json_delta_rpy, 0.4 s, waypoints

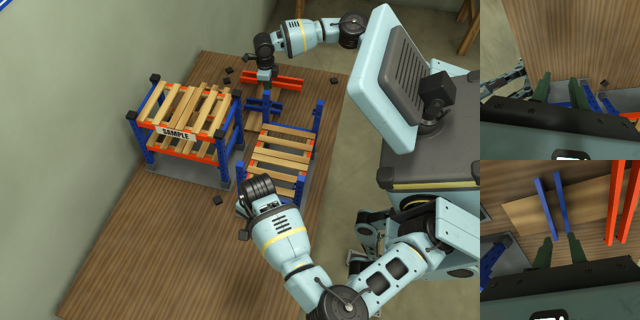R 612 -339 131, -10 0 -99, 3 -100 0, 30. L 476 301 233, 0 1 -100, 94 -35 0, 35. Base. Camera 353 724 1198, 20 -54 -82, -95 -30 -4

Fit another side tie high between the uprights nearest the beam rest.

{"right": {"position": {"x": 28.3, "y": -15.9, "z": -63.4}, "rotation": {"roll": 0.2, "pitch": 0.2, "yaw": 0.1}}, "left": {"position": {"x": 0.0, "y": 0.0, "z": -0.7}, "rotation": {"roll": 0.0, "pitch": 0.1, "yaw": 0.0}}, "base": {"forward": 0.1, "left": 0.0, "turn_left": 0.0}}
